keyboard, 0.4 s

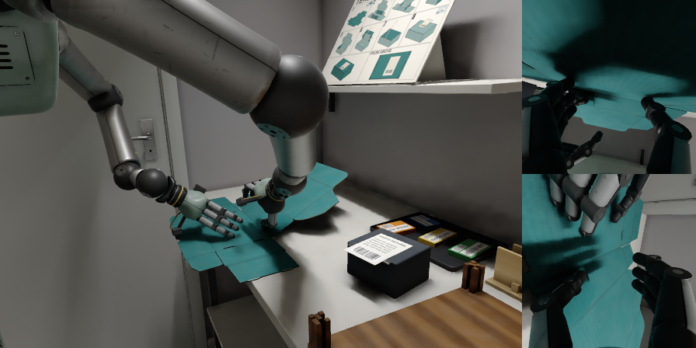R -25 340 908, -33 56 76, -32 -82 47, 68, tips 0 -43 144, 23 43 147, 0 43 147, -23 43 147. L -118 380 910, 76 61 22, -38 14 92, 99, tips 0 59 145, 23 -58 147, 0 -58 146, -23 -58 146. Base. Camera 1186, -1 26 97, 100 6 0

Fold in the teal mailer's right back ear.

R> d5 r31 s60 thumb 0 1 1 L> x3
